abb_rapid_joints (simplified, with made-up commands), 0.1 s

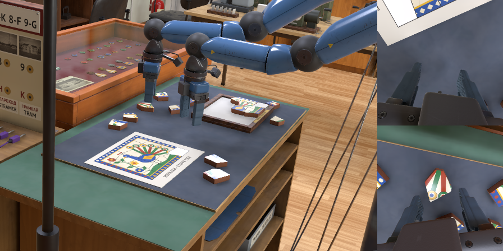R joints 16 44 43 0 -88 -1, 653 -378 60, 0 1 -100, -26 -97 0, 61. L joints -36 46 44 0 -90 56, 565 -142 76, 0 0 -100, 33 -94 0, 61. Torso joints 702. Base. Camera 966 1403 687, -23 -90 -37, -97 21 10
T_ROB_R: MoveAbsJ [16.0,44.3,43.5,0.2,-88.0,-0.8], v10, fine, tool0;
T_ROB_R: g_MoveTo 61.1;
T_ROB_L: MoveAbsJ [-36.4,45.7,43.8,0.1,-89.5,56.0], v10, fine, tool0;
T_ROB_L: g_MoveTo 60.9;
Set_torso [702.4];
Set_base [0.0,0.0,0.0];

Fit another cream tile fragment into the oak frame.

T_ROB_R: MoveAbsJ [16.0,48.7,31.0,0.3,-79.5,0.0], v500, fine, tool0;
T_ROB_L: MoveAbsJ [-36.4,45.7,43.9,0.2,-89.6,56.0], v10, fine, tool0;
Set_base [0.1,0.0,0.0];
